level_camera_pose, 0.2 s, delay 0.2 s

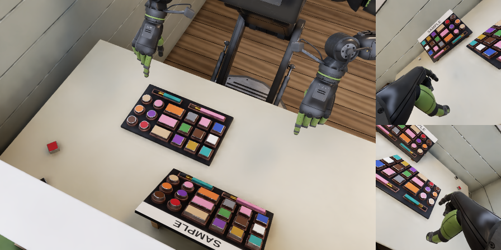R -111 861 759, 0 100 0, -43 0 -90, 54, tips 15 -1 124, 15 94 125, 7 44 74, -10 40 66, -22 39 59. L 318 841 533, 0 100 0, 45 0 89, 48, tips 15 -4 125, 15 -89 125, 6 -44 74, -10 -40 66, -22 -39 59. Base. Camera 965, 0 85 52, 100 0 0
R472715440500600500457500410054t500500500i500500500m500500500r500500500l500500500 L579710383500600500545500589048t500500500i500500500m500500500r500500500l500500500 B500500500

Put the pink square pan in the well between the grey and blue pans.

done
